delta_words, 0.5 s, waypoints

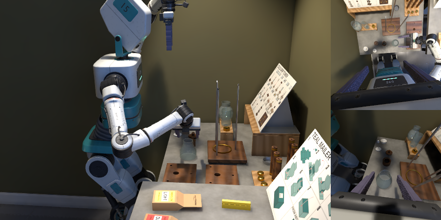R 91 696 1540, 9 71 70, 99 0 -13, 82. L 13 278 1706, 0 100 0, -5 0 -100, 128. Base. Camera 1555, -1 34 94, 100 3 0

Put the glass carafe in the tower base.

R right 2 down 45 away 32 B500500500
